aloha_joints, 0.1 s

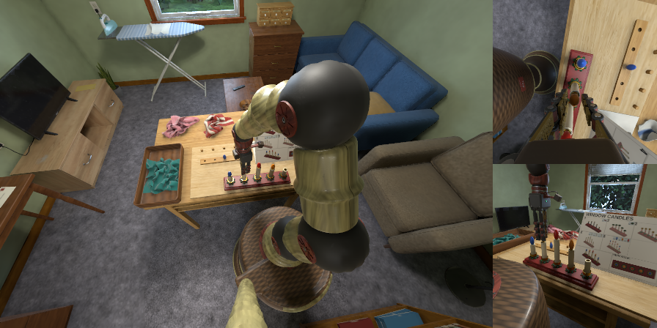R joints 3 -7 36 116 0 35 -89, 420 -21 185, 0 0 -100, 100 -8 0, 29. Torso joints 249. Camera 36 160 925, 46 -24 -85, -45 -89 0
[0.058, -0.129, 0.633, 2.025, 0.005, 0.612, -1.552, 0.22, 0.249]

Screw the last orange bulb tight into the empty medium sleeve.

[0.057, -0.128, 0.633, 2.024, 0.002, 0.613, -2.037, 0.22, 0.249]
